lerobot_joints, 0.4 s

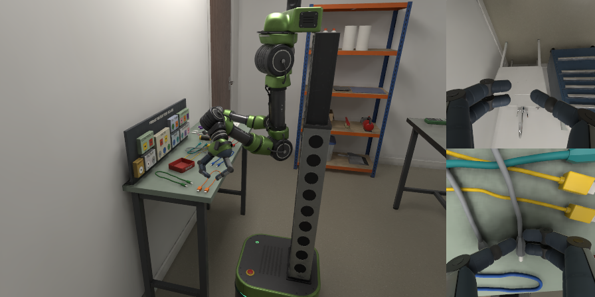R joints 6 -3 101 43 -97 97, 444 -176 860, -3 4 -100, -10 -99 -4, 9, tips 0 -14 129, 12 11 130, -12 12 131. L joints 36 -13 137 -59 -115 -65, 251 519 1051, 13 59 -80, -98 20 -1, 26, tips 0 22 130, 12 -21 131, -12 -21 131. Torso joints 703. Base. Camera -31 1407 1544, 24 -90 -37, -97 -26 0
{"right_j1.pos": 5.5, "right_j2.pos": -2.7, "right_j3.pos": 101.0, "right_j4.pos": 42.7, "right_j5.pos": -97.4, "right_j6.pos": 96.7, "right_grip.pos": 7, "right_thumb_x.pos": 0.0, "right_thumb_y.pos": -14.3, "right_thumb_z.pos": 129.0, "right_index_x.pos": 11.5, "right_index_y.pos": 11.4, "right_index_z.pos": 130.5, "right_middle_x.pos": -11.5, "right_middle_y.pos": 12.2, "right_middle_z.pos": 131.0, "left_j1.pos": 35.9, "left_j2.pos": -12.7, "left_j3.pos": 136.7, "left_j4.pos": -59.2, "left_j5.pos": -114.7, "left_j6.pos": -64.8, "left_grip.pos": 21, "left_thumb_x.pos": 0.0, "left_thumb_y.pos": 22.1, "left_thumb_z.pos": 129.6, "left_index_x.pos": 11.5, "left_index_y.pos": -21.0, "left_index_z.pos": 131.1, "left_middle_x.pos": -11.5, "left_middle_y.pos": -21.0, "left_middle_z.pos": 131.1, "t1.pos": 702.6, "forward.pos": 0.0, "left.pos": 0.0, "turn_left.pos": 0.0}

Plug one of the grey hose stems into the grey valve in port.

{"right_j1.pos": 5.3, "right_j2.pos": -2.6, "right_j3.pos": 106.7, "right_j4.pos": 42.7, "right_j5.pos": -101.3, "right_j6.pos": 101.2, "right_grip.pos": 0, "right_thumb_x.pos": 0.0, "right_thumb_y.pos": -1.7, "right_thumb_z.pos": 120.7, "right_index_x.pos": 11.5, "right_index_y.pos": 2.3, "right_index_z.pos": 124.8, "right_middle_x.pos": -11.5, "right_middle_y.pos": 1.0, "right_middle_z.pos": 124.6, "left_j1.pos": 36.0, "left_j2.pos": -12.8, "left_j3.pos": 136.8, "left_j4.pos": -59.2, "left_j5.pos": -114.7, "left_j6.pos": -64.9, "left_grip.pos": 21, "left_thumb_x.pos": 0.0, "left_thumb_y.pos": 21.7, "left_thumb_z.pos": 129.6, "left_index_x.pos": 11.5, "left_index_y.pos": -21.2, "left_index_z.pos": 131.2, "left_middle_x.pos": -11.5, "left_middle_y.pos": -21.2, "left_middle_z.pos": 131.2, "t1.pos": 702.4, "forward.pos": -0.1, "left.pos": 0.0, "turn_left.pos": 0.0}
